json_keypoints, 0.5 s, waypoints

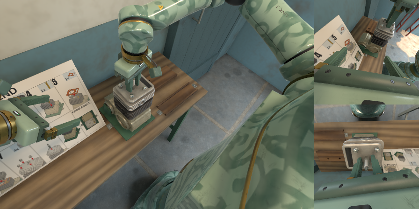R 445 -35 1011, 0 0 -100, -20 98 1, 26. L 490 185 1023, 15 -80 -58, -98 -19 1, 110. Base. Camera 177 209 1457, 30 -47 -83, -69 -71 15
{"right": {"points": [445.2, -35.3, 1131.2, 449.6, -57.2, 1011.1, 440.5, -12.2, 1011.4]}, "left": {"points": [471.4, 280.4, 1092.9, 425.8, 172.1, 1023.5, 553.2, 197.4, 1022.0]}, "base": [0.0, 0.0, 0.000]}

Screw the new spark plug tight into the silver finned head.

{"right": {"points": [444.5, -34.9, 1131.6, 435.4, -45.8, 1011.5, 454.0, -23.6, 1011.6]}, "left": {"points": [471.1, 280.1, 1093.4, 425.7, 171.9, 1023.8, 553.2, 197.4, 1022.4]}, "base": [0.4, -0.4, 0.001]}
